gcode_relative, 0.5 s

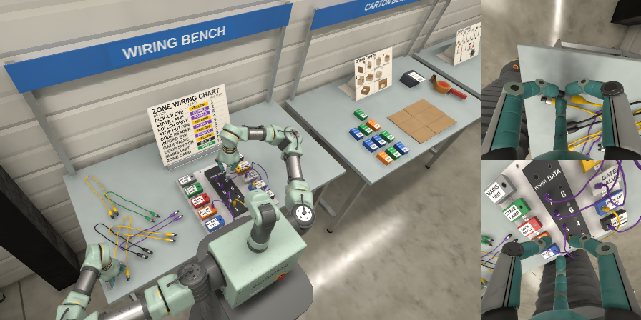R 438 -149 233, 0 0 -100, -87 -50 0, 33, tips 0 -25 146, 21 12 146, -21 12 146. L 320 452 34, 0 0 -100, 79 61 0, 13, tips 0 16 132, 11 -6 131, -13 -7 131. Base. Camera -242 334 1332, 49 -40 -77, -54 -84 9

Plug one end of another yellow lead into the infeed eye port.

T2 G91 G1 X-0.6 Y-0.2 Z0.6 A0.0 B0.0 C0.0 S0.0
T2 M100 (thumb) 0.0 -1.1 -1.0
T2 M100 (index) -0.4 0.2 -1.0
T2 M100 (middle) 1.4 1.8 -2.6
